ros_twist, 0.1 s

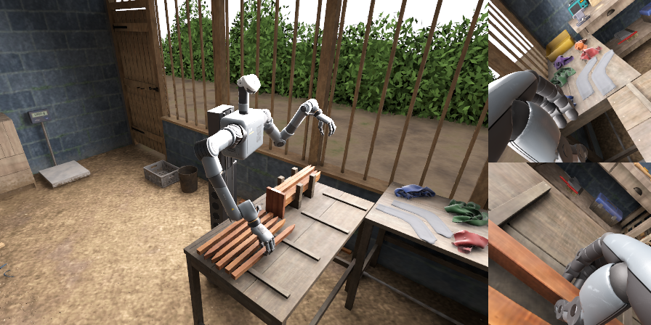R 417 -470 838, -1 0 -100, 97 -22 -1, 19, tips 17 31 122, 25 67 124, 6 67 123, -14 66 121. L 479 377 1169, 19 -4 -98, -96 18 -19, 32, tips 17 -23 123, 26 -71 125, 6 -71 124, -15 -72 121. Base. Camera 804 -1440 1815, -41 80 -44, 89 46 0

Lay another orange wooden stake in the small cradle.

right_twist: {linear: {x: 0.000, y: 0.000, z: 0.000}, angular: {x: 0.00, y: 0.00, z: 0.00}}
right_gripper: {position: 0.004}
right_thumb: {thumb_x: 0.000, thumb_y: 0.000, thumb_z: 0.000}
right_index: {index_x: 0.000, index_y: 0.000, index_z: 0.000}
right_middle: {middle_x: 0.000, middle_y: 0.000, middle_z: 0.000}
right_ring: {ring_x: 0.000, ring_y: 0.000, ring_z: 0.000}
left_twist: {linear: {x: 0.000, y: 0.000, z: 0.000}, angular: {x: 0.00, y: 0.00, z: 0.00}}
left_gripper: {position: 0.032}
left_thumb: {thumb_x: 0.000, thumb_y: 0.000, thumb_z: 0.000}
left_index: {index_x: 0.000, index_y: 0.000, index_z: 0.000}
left_middle: {middle_x: 0.000, middle_y: 0.000, middle_z: 0.000}
left_ring: {ring_x: 0.000, ring_y: 0.000, ring_z: 0.000}
cmd_vel: {linear: {x: 0.000, y: 0.000}, angular: {z: 0.00}}
